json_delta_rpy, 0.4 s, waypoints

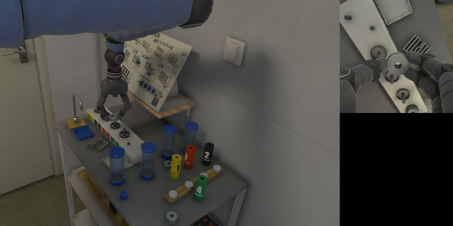R 781 -141 164, -2 2 -100, -52 86 3, 27, tips 0 -25 176, 15 26 178, -15 24 177. Base. Camera -124 -708 814, 81 28 -51, 37 -92 8

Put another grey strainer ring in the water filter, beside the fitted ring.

{"arm": {"position": {"x": 112.7, "y": 107.6, "z": -36.7}, "rotation": {"roll": -0.1, "pitch": -0.4, "yaw": -4.4}, "grip": 0.08, "thumb": {"thumb_x": 0.0, "thumb_y": 12.5, "thumb_z": -4.4}, "index": {"index_x": 0.0, "index_y": -10.0, "index_z": -2.9}, "middle": {"middle_x": 0.0, "middle_y": -8.8, "middle_z": -2.8}}, "base": {"forward": 0.0, "left": 0.3, "turn_left": 0.0}}
